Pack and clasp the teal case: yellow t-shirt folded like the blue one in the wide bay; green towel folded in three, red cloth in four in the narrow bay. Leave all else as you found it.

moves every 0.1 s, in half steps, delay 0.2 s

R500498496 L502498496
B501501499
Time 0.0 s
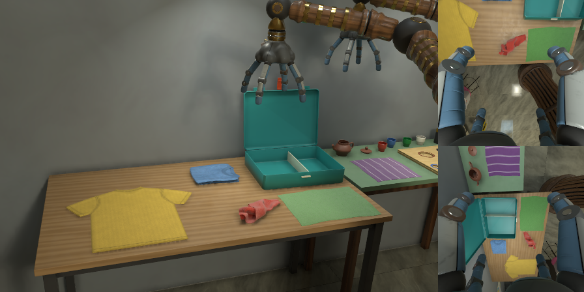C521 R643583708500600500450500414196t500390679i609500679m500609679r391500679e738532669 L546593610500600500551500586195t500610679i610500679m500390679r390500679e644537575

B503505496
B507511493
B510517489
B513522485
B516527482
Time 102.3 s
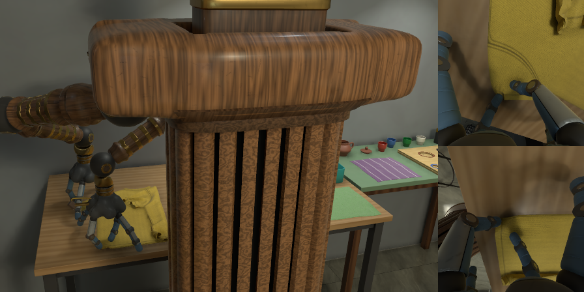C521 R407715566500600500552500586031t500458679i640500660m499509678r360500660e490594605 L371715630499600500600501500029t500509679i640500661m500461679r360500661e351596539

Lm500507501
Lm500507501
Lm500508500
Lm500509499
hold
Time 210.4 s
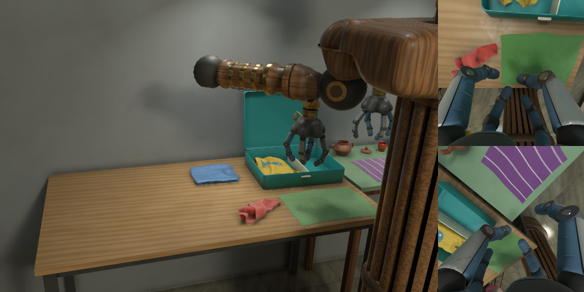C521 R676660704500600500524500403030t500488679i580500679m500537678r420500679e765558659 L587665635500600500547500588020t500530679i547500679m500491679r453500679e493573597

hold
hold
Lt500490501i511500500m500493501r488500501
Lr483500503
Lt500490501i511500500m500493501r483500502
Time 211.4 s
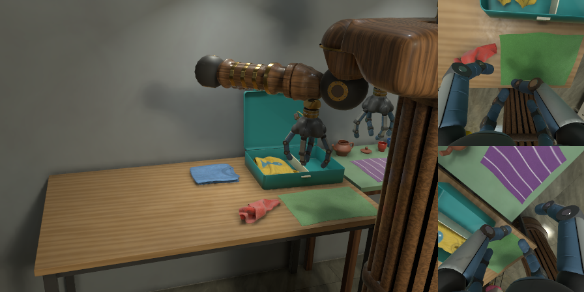C521 R677660705500600500524500403030t500488679i580500679m500537678r420500679e765558659 L587665636500600500547500588015t500513679i564500679m500479680r424500681e493573597

Lm500493500r486500498
Lm500493500
Lm500493500
Lm500493499
Rt500490500i487500500m500493501r510500500 Lm500493499
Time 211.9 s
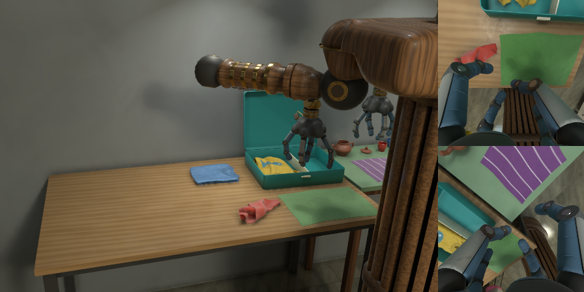C521 R677660705500600500524500403030t500488679i580500679m500537678r420500679e765558659 L587665636500600500547500588024t500512679i564500679m500469680r405500679e493573597

Ri484500500 Lm500493499
Rt500490500i485500500m500493501 Lm500493500
Rt500490498i489500500m500493500
Rt500490498i494500500m500493500
Rt500489499m500493500
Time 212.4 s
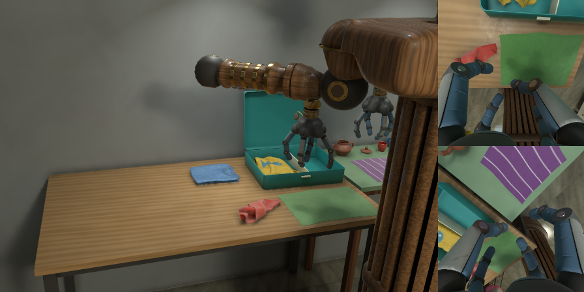C521 R677660705500600500524500403035t500476679i563500679m500530680r430500679e765558659 L587665636500600500547500588034t500512679i564500679m500459679r405500679e493573597

Rt500486501m500493500
Rm500493500
Rm500493500
Rm500493499
Rm500493499
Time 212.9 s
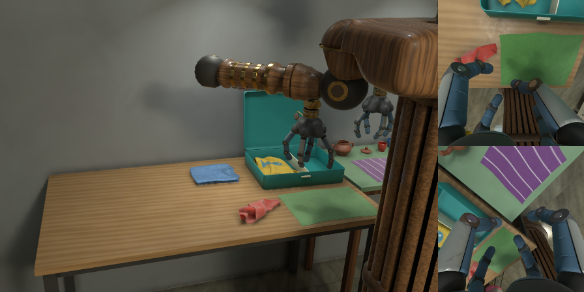C521 R677660705500600500524500403042t500459679i560500679m500520680r430500679e765558659 L587665636500600500547500588035t500512679i564500679m500458679r405500679e493573597

hold
hold
hold
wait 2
R496498496
hold
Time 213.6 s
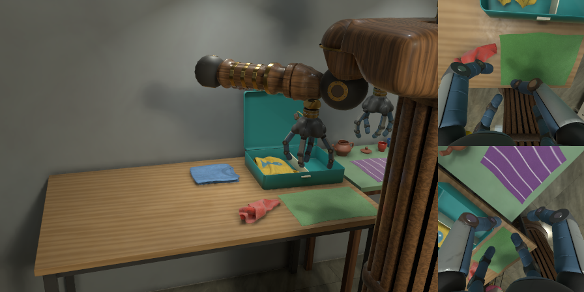C521 R677660705500600500524500403035t500458679i560500679m500513679r430500679e765558659 L587665636500600500547500588035t500512679i564500679m500458679r405500679e493573597

R498498498
R500498498
hold
R494500494 L500500494
R486500490500496500500 L500504488
R478502485500494500500 L501508480502502502500
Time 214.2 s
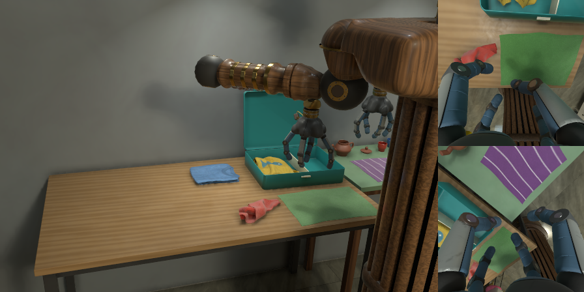C521 R676661704500600500524500403035t500458679i560500679m500513679r430500679e765558659 L588665635500600500547500588035t500512679i564500679m500458679r405500679e493573597

R470504481500492500500 L501512472
R463506477500490500500 L503516466502502502500
R455508473500488500500 L503520462502504504500
R447510471500486500500 L503522460504504504500
R443512468502484500500 L503524462504504504500
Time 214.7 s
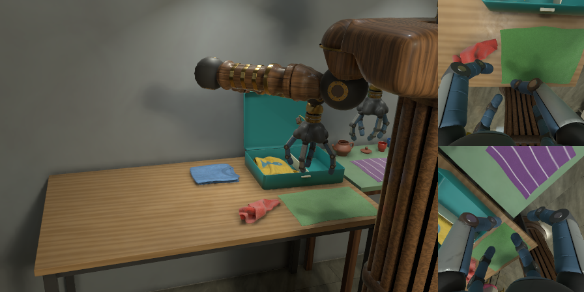C521 R667662699500600500532500405035t500458679i560500679m500513679r430500679e760559663 L588670628497600502549500587035t500512679i564500679m500458679r405500679e493575597

R439514464502484500500 L503526462502504504500
R435514462500484500500 L503528464502504504500
R435514464500484500500 L503528470504504504500
R435516466500482500500 L503530472504504504500
R435516466500482500500 L503530474502504504500
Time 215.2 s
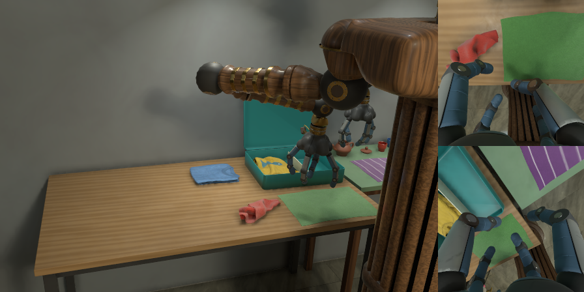C521 R650667690500600500547500412035t500458679i560500679m500513679r430500679e747562670 L589677619494600505552499585035t500512679i564500679m500458679r405500679e495580599

R435516466500484500500 L503530478502504504500
R435516468500484502500 L502532482502502504500
R433516468500484502500 L502534486502502502500
R433516470500484500500 L500534488502502502500
R433514470500482500500 L500536490502502502500
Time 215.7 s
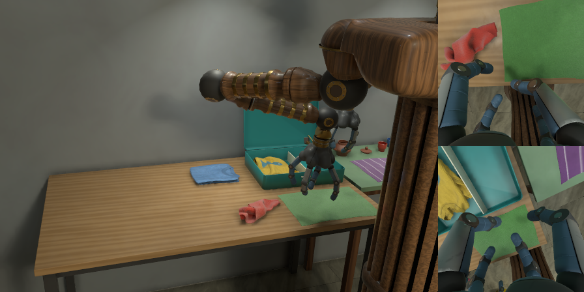C521 R632672681500600500560500420035t500458679i560500679m500513679r430500679e730567676 L590686614490599507555499584035t500512679i564500679m500458679r405500679e497587601

R431516470500482502500 L500538490502502502500
R431516470500484502500 L500538490
R433516470500484500500 L502538492500502502500
R433518472502484500500 L502540494
R435520470502484502500 L502538494502502502500
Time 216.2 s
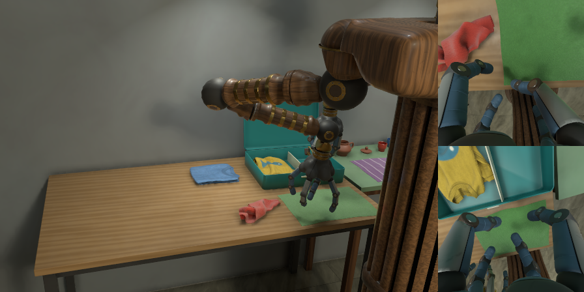C521 R613677673501600500573499431035t500458679i560500679m500513679r430500679e710571680 L589697612488599508556500583035t500512679i564500679m500458679r405500679e500594601

R437522470500484502500 L502532496
R439522472500484502500 L502524496
R441524472500484502500 L502518496500502500500
R443528472500484500500 L500512498
R443534470502486500500
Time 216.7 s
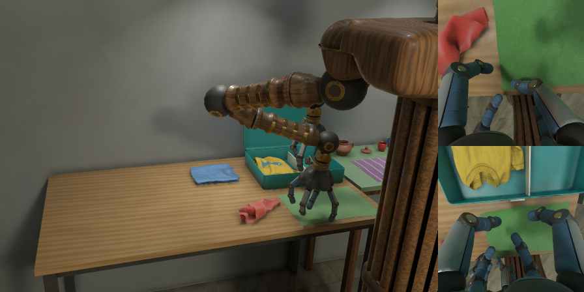C521 R595683665500600500583499444035t500458679i560500679m500513679r430500679e692577680 L590706611488599509557500582035t500512679i564500679m500458679r405500679e502599602

R445538469502488502500
R451544471500490502500
R461546475500492502500
R475546479500492502500
R486542484502494502500 L504500498
